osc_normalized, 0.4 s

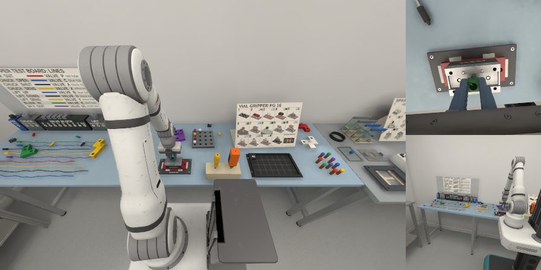R 94 -375 89, 0 0 -100, -100 1 0, 18. Base. Head -90 46. Camera -77 70 738, 0 -70 -72, -100 0 0

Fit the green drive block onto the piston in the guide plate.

[-0.002, 0.001, -0.067, 0.000, 0.000, 0.000, 1.00, 0.000, 0.000, 0.000, 0.000, 0.000]
